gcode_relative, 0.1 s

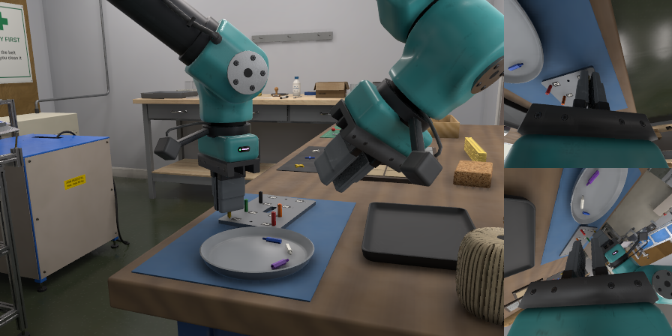R 705 -112 104, -13 68 -72, -79 37 49, 14. L 718 67 32, 0 0 -100, 35 94 0, 5. Camera 249 -349 224, 77 60 -22, 62 -79 -2

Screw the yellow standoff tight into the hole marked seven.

T2 G91 G1 X0.0 Y0.0 Z0.0 A0.1 B0.0 C4.9 S12.6
